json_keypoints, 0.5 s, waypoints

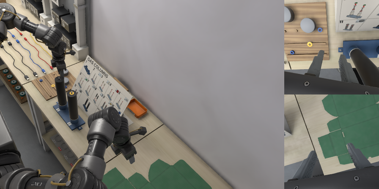R 486 -370 332, 26 0 -97, 0 -100 0, 70. L 508 343 183, 1 1 -100, -18 -98 -2, 35. Camera 117 -787 1255, 48 51 -72, 80 -58 13
{"right": {"points": [454.5, -370.4, 447.4, 485.6, -325.4, 331.5, 485.8, -415.1, 331.5]}, "left": {"points": [507.2, 341.7, 302.7, 503.4, 316.6, 182.3, 513.0, 370.2, 183.2]}}

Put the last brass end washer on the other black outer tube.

{"right": {"points": [454.7, -370.0, 447.5, 485.8, -325.3, 331.6, 486.0, -414.9, 331.7]}, "left": {"points": [478.8, 440.1, 181.4, 474.2, 413.5, 61.3, 483.8, 467.2, 61.5]}}
